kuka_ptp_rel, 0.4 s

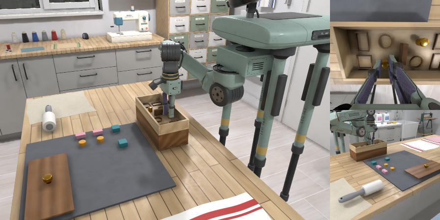R joints 76 105 -56 137 -55 100 69, 490 -8 107, 0 0 -100, 0 -100 0, 17. Torso joints 619. Base. Camera 871 841 585, -35 -82 -45, -92 39 0

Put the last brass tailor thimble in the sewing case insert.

PTP_REL {A1 0.07, A2 -0.11, A3 -0.25, A4 0.35, A5 -0.22, A6 -0.25, A7 0.11}
GRIP(11.4)
